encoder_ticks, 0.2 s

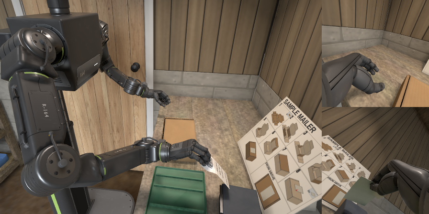R joints 32 45 -76 100 -64 -69 116, 562 -196 996, 88 -8 -47, 47 -5 88, 0, tips 11 34 104, 16 41 105, 3 44 105, -10 41 102, -23 40 92. L joints -26 46 -25 129 -38 -59 144, 394 253 943, 70 -36 -62, -49 -87 -6, 30, tips 13 -18 105, 17 -61 106, 3 -60 105, -11 -61 102, -23 -63 91. Torso joints 850. Base. Camera 465 -686 1440, -9 87 -48, 99 11 2
2418,2557,1178,3186,1325,1258,3363,0,11,34,104,16,41,105,3,44,105,-10,41,102,-23,40,92,1757,2573,1765,3516,1612,1377,3681,30,13,-18,105,17,-61,106,3,-60,105,-11,-61,102,-23,-63,91,850,0,0,2048

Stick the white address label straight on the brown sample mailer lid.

2335,2460,1237,3210,1267,1259,3263,0,14,47,99,16,31,101,4,41,103,-10,40,101,-23,40,92,1757,2573,1765,3514,1611,1378,3682,30,13,-18,105,18,-61,105,4,-61,105,-11,-60,102,-23,-63,91,851,0,0,2048
